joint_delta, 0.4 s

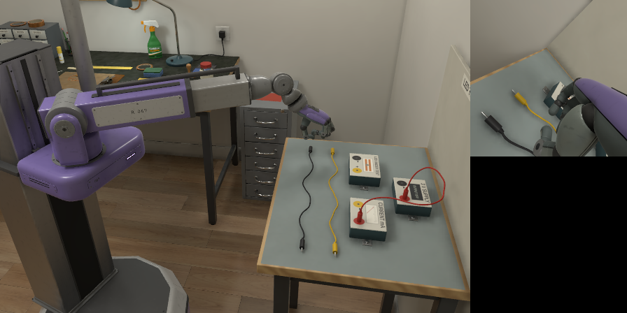R joints -39 93 151 -17 -55 17, 653 448 75, 10 -7 -99, 90 43 6, 5, tips 17 31 104, 18 65 105, 6 36 87, -9 31 78, -18 32 70. Torso joints 586. Base. Camera 1061 -757 800, -44 73 -53, 87 50 -3

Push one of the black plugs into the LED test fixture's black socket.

R485479476596496616499t500500500i500500499m500500500r500500499l500500501 B500500500
